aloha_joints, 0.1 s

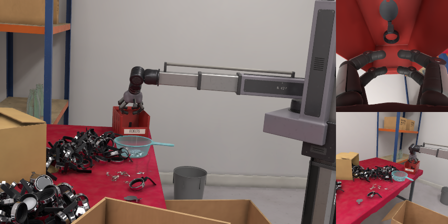R joints -38 166 167 -32 -80 -15, 805 420 115, 45 -31 -84, 57 82 0, 20, tips 18 -18 130, 18 18 131, -18 17 130, -18 -18 130. Torso joints 711. Camera -774 2070 606, 61 -76 -20, -77 -64 7
[-0.656, 0.166, 0.167, -0.557, -1.401, -0.258, 0.16, 0.018, -0.018, 0.130, 0.018, 0.018, 0.131, -0.018, 0.017, 0.130, -0.018, -0.018, 0.130, 0.711]

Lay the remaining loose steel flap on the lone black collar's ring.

[-0.656, 0.166, 0.167, -0.555, -1.401, -0.259, 0.16, 0.018, -0.018, 0.131, 0.018, 0.018, 0.130, -0.018, 0.017, 0.130, -0.018, -0.018, 0.130, 0.739]
